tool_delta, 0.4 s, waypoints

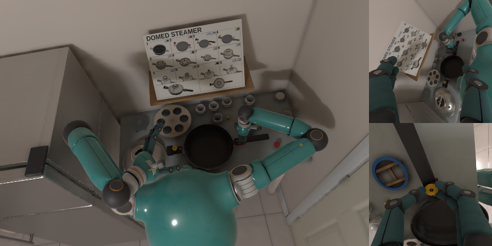R 152 1232 644, 0 100 -1, -20 -1 -98, 18, tips 0 -18 145, 12 17 146, -12 18 146. L -143 744 369, 47 45 75, 37 68 -64, 126, tips 0 75 145, 12 -74 147, -12 -74 147. Base. Camera 2178, -10 85 52, 99 12 0

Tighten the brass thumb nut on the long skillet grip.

R500500500500501604486t500515494i500490496m500487495 L500500500 B500500500
